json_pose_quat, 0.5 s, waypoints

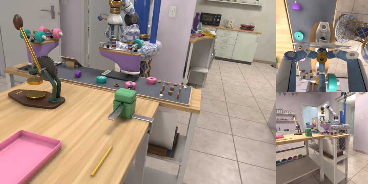R 473 49 1009, 0 1 -100, -92 40 0, 24, tips 0 -21 133, 17 9 133, -17 10 133. Base. Camera 1678 587 1246, -88 -26 -39, -32 94 10
{"arm": {"position": [0.473, 0.049, 1.009], "rotation": [0.001, -0.550, 0.835, 0.003], "gripper": 0.024, "thumb": [0.000, -0.021, 0.133], "index": [0.017, 0.009, 0.133], "middle": [-0.017, 0.010, 0.133]}, "base": [0.000, 0.000, 0.000]}

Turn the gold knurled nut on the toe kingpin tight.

{"arm": {"position": [0.474, 0.049, 1.010], "rotation": [-0.002, -0.041, 0.999, 0.003], "gripper": 0.007, "thumb": [0.000, -0.013, 0.128], "index": [0.006, 0.004, 0.125], "middle": [-0.006, 0.003, 0.126]}}
